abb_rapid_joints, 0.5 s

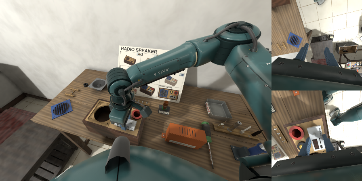R joints 100 13 -104 115 -85 77 -147, 322 5 934, -1 -2 -100, -91 40 0, 39. L joints 135 90 -114 113 98 -109 67, 332 441 1064, 0 0 -100, -67 74 0, 52. Torso joints 390. Base. Head -7 45. Camera 110 -10 1320, 70 -8 -71, -12 -99 0
T_ROB_R: MoveAbsJ [100.3,13.1,-103.7,114.6,-84.8,76.9,-146.6], vmax, fine, tool0;
T_ROB_R: g_MoveTo 38.8;
T_ROB_L: MoveAbsJ [134.5,90.5,-113.6,113.3,98.2,-109.3,66.7], vmax, fine, tool0;
T_ROB_L: g_MoveTo 51.6;
Set_torso [389.6];
Set_base [0.0,0.0,0.0];
Set_head [-6.8,44.9];

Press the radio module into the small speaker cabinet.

T_ROB_R: MoveAbsJ [98.4,12.7,-105.5,114.3,-87.5,75.4,-146.0], vmax, fine, tool0;
T_ROB_R: g_MoveTo 0.0;
Set_base [0.1,-0.1,0.0];
